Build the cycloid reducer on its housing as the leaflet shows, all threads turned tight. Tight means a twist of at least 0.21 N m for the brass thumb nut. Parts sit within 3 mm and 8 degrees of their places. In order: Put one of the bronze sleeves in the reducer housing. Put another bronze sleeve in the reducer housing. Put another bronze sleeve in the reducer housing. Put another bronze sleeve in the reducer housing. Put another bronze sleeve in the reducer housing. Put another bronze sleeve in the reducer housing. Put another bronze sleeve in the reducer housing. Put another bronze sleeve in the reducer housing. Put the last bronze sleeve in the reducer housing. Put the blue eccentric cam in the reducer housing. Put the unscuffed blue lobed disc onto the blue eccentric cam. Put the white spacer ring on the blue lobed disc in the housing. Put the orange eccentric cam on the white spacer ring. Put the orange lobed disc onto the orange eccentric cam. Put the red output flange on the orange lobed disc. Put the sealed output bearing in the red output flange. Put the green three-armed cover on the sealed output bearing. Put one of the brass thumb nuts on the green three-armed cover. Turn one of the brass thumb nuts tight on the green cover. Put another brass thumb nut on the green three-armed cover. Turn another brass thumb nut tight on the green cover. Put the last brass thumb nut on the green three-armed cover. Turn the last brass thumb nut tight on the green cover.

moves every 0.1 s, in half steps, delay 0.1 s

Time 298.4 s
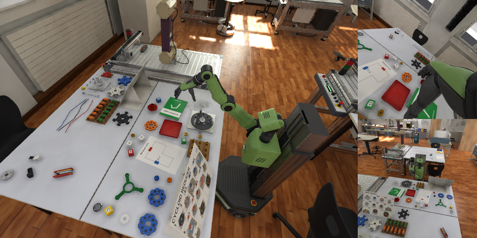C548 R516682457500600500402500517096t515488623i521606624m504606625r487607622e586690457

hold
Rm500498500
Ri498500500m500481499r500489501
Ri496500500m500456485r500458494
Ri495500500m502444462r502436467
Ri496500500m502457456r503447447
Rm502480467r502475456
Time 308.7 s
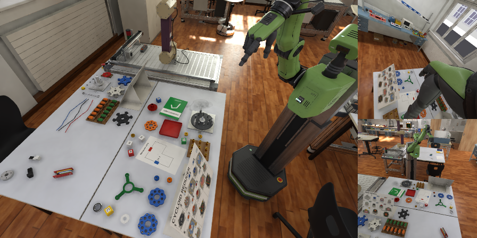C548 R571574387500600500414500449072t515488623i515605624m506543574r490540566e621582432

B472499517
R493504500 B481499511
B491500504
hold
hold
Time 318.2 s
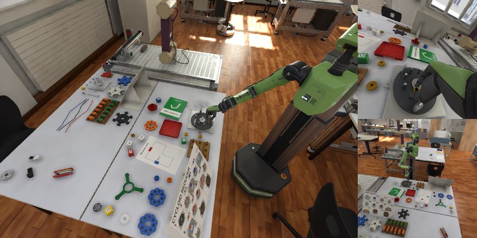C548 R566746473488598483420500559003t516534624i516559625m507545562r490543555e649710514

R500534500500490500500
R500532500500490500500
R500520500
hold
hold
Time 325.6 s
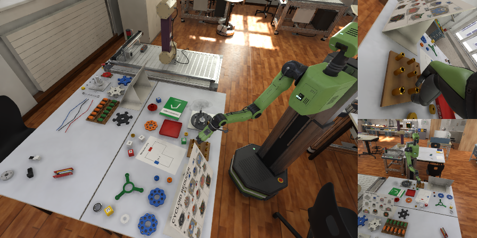C548 R548756428478595522428500431011t515528624i515565626m506544574r490540566e640714466

Rt500504500i501493500
Rt500504500i500498499
Rt501503499i501495498
Rt501507498i501492497m500500498r500500498
Rt501511496i502488496m500500497r500500497
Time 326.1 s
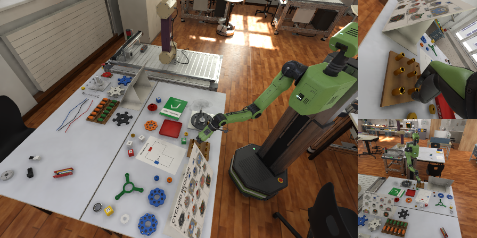C548 R548755428478595522428500431004t515532625i516560626m506544574r490540566e640714466

R500490500500502500500
R502474501t501512496i502489496m500500497r500500497
R503458521500506500500t501511497m500500497r500500497
R510452554500516500500m500500497
R514456584500524500500m500500497r500501497
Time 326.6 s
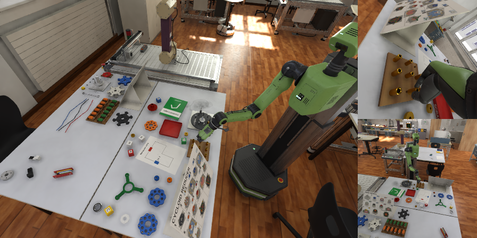C548 R548751429479595522427500432003t515533624i516558625m506544570r490540561e640715467

R516464602500530500500
R518472610501534498500m500500497r500501497
R519478613501536498500
R519482613501538498500m500500497r500501498
R518486610500538500500
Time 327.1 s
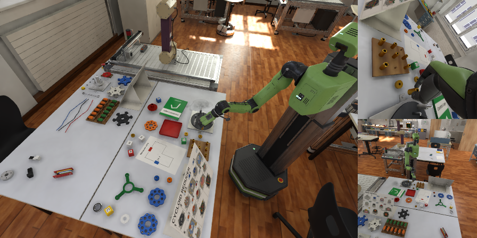C548 R553742454486595527412500453003t515533624i516558625m506544566r490541557e642717484

R516490606500538500500m500501497r500501499
R515492604501540498500
R514494598501540498500
R514498595503540499500
R513504585502536501500
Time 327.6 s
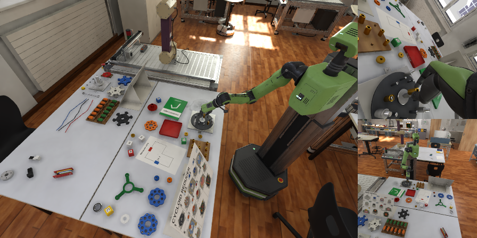C548 R557740481496595530401500487004t515533624i516558625m506545563r490542556e644714505

R512512573500530500500
R507514550501520498500
R502508526501510498500
hold
hold
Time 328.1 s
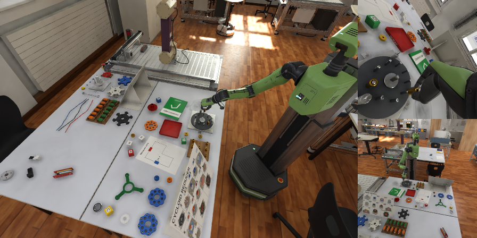C548 R559742496503595530400500509004t515533624i516558625m506545563r490543556e645710516

hold
R497502501502496501500
R496508499502492501500
R497520501503492499500
R500528500500492500500
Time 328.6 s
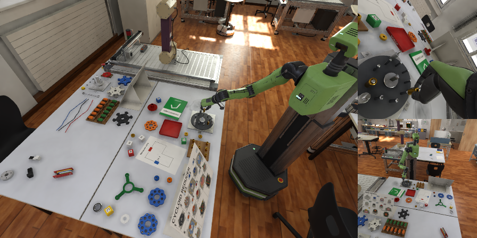C548 R559743497502595531400500506004t515533624i516558625m506545563r490543556e646710516

R500532500500492500500
R501532498500492500500
R501534498500492500500
R500532500500492500500
R500520500
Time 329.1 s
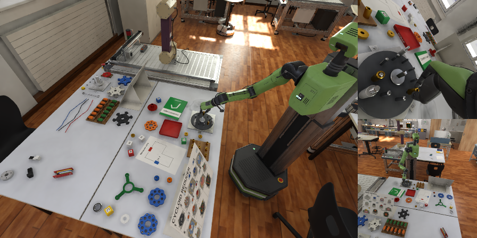C548 R559752496500595532400500499004t515533624i516558625m506545563r490543556e649711515

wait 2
Rt501509497i501493498
Rt500503499i500498499
Rt500499500i500501500
Rt500498500i500502500
Rt500498500i500502500
hold
R500498500t500499500
R500484500499504502500i500501500m500500501r500500501
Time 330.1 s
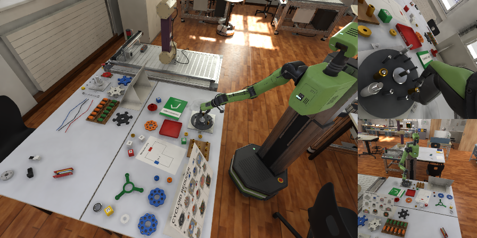C548 R559753496500595532400500498008t515530624i516561625m506545563r490543556e649712515

R497468493497508501500m500499505r500499505
R487460465494504501500i499502500m500499504r500498506
R475462436490498501500m500499507r500498507
R468472414488490499500m500500504r500499505
R465480405487486498500m500501504
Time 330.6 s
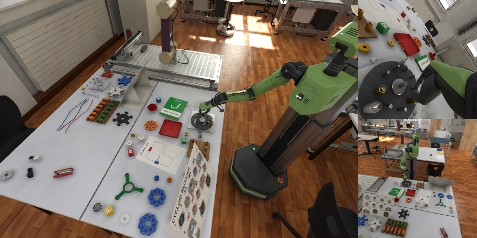C548 R556746488500596527400500500009t515530624i515563625m506544569r490540563e646712511

R464488402487484498500m500500502r500500502
R464492402486484500500m500500502
R464496399486486500500m500500502
R464500399487486498500m500500502
R464502402487486498500
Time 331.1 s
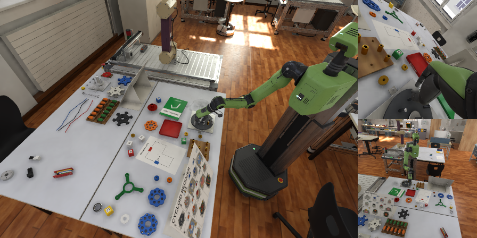C548 R546743462498599515401500486009t515530624i515563625m507544572r490540566e637714491

R464504402487488498500m500500502
R464504402486490500500
R464506402487492498500
R470510418487494498500
R479512438491496499500
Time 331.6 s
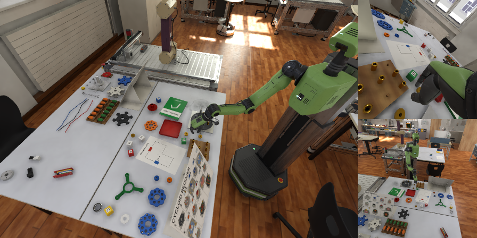C548 R537745437500600503403500477009t515530624i515563625m507544574r490540566e628709472

R491510467
R496502488
hold
hold
R500522500500500500500t500497500i500503500
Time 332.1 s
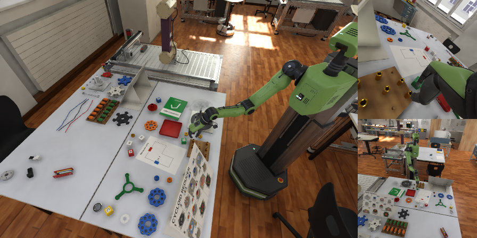C548 R535746431500600500403500475009t515530624i515563625m507544574r490540566e625706466

R498542499
R498550499
R498538499499500502500
R501522498
hold
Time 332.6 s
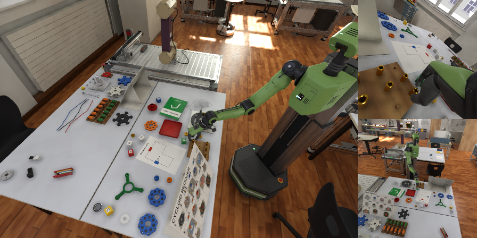C548 R535755431500600500403500475013t515527624i515566625m507544574r490540566e626706466

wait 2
Rt500504500i500496500
Rt500505500
Rt500505500i500496500
Rt500504500i501495500
Rt500504500
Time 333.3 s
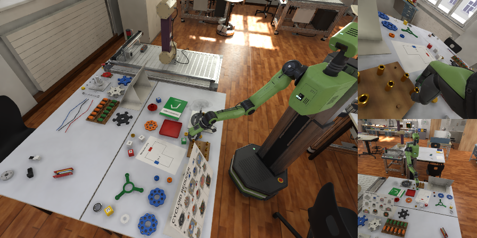C548 R535756430500600499403500475007t515531624i515563625m507544574r490540566e626706466

Rt500504500i501495500
Rt500502499i500498499
Rt500506498i500493498m500499498r500500498
R500498500t501510496i501490496m500500497r500500497
R499484502t501510497
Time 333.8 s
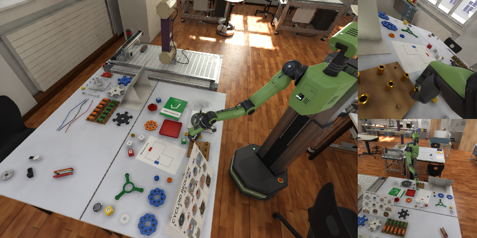C548 R535756431500600499403500475004t515533624i516560625m507544574r490540565e626706466

R501466506500502500500t501511497i502490497m500500497r500500497
R507450529500508500500m500500497r500500497
R513444557500516500500m500500497
R518446582500524500500i502489496m500500497r500501497
R521452591500530500500i501489496m500500497r500501497
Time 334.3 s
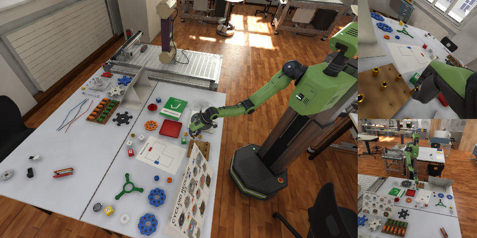C548 R536747436499600500402499481003t515534624i516559625m507544569r490540561e627708470

R521458598501534498500m500500497
R522464601501536498500m500500497r500501498
R521472598501538498500
R522478596500538500500m500500497r500501498
R520480593500538500500
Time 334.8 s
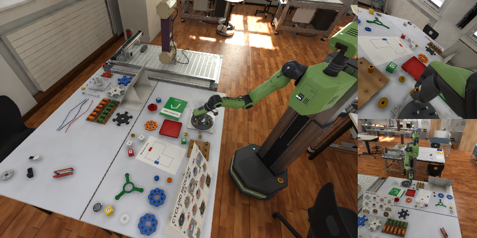C548 R542737461499600499401500510003t515534624i516559625m507544565r490542557e631710487

R518486589501538498500
R517492586501538498500
R518498582501536498500
R518510582500536500500
R518520577500534500500
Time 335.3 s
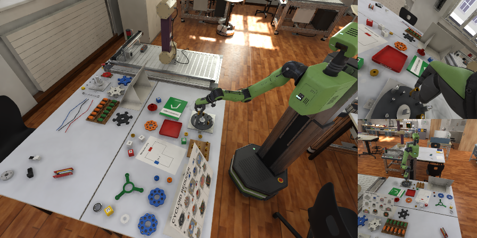C548 R546734483500600500410500543003t515534624i516559625m507544563r490542556e633709503

R513536559500524500500
R508544539501512498500
R504532519
hold
hold
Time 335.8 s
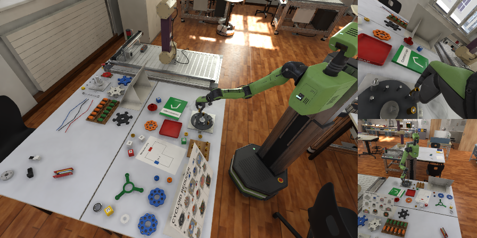C548 R549742496500600500419500558003t515534624i516559625m507544563r490542556e637708511

hold
hold
R500504500500498500500
R498508499500496500500
R499520497500494500500
R499528497500494500500
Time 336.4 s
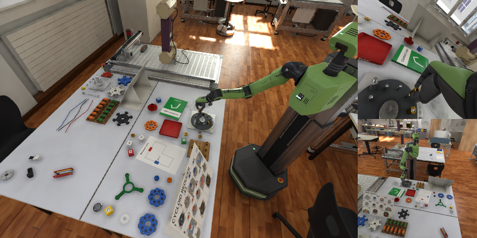C548 R549743496500600500418500557003t515534624i516559625m507544563r490542556e637708511

R502534501500494500500
R500534500500492500500
R500534500500492500500
R500530500499492502500
R500520500
